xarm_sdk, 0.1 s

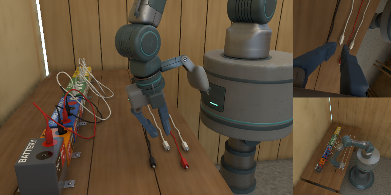R 427 194 850, -31 -11 -94, -95 15 29, 17. Base. Camera 670 762 1160, -31 -89 -34, -95 33 0
arm.set_servo_cartesian([427.4, 193.8, 850.2, 162.9, -8.8, -96.2])
arm.set_gripper_position(163)
base.move(0.0, 0.0, 0.0)

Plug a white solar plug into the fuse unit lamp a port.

arm.set_servo_cartesian([410.5, 171.3, 828.7, 162.8, -8.8, -95.7])
base.move(0.0, -0.1, 0.0)
